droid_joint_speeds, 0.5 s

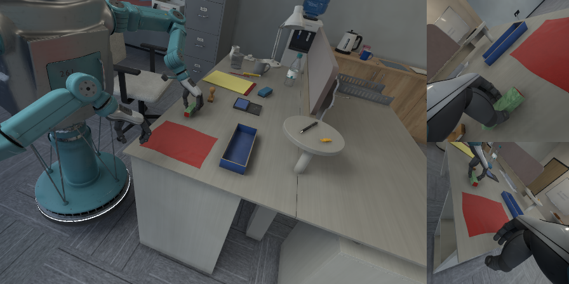R joints 61 35 -57 129 -135 81 -151, 452 -60 79, 0 0 -100, 69 72 0, 38, tips 15 20 124, 21 73 125, 4 73 125. L joints 87 78 -100 135 30 -64 82, 456 313 30, 0 0 -100, -99 -14 0, 22, tips 15 -27 124, 21 -64 125, 4 -64 125. Torso joints 173. Base. Camera 879 -477 561, -26 74 -62, 88 45 16

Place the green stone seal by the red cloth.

[0.00, 0.00, 0.00, 0.00, 0.00, 0.00, 0.00, 0.61, 0.000, 0.000, 0.000, 0.000, 0.000, 0.000, 0.000, 0.000, 0.000, 0.06, 0.04, 0.06, 0.05, 0.12, -0.05, -0.07, 0.92, 0.000, 0.000, 0.000, 0.000, 0.000, 0.000, 0.000, 0.000, 0.000, 0.000, 0.000, 0.000, 0.000]
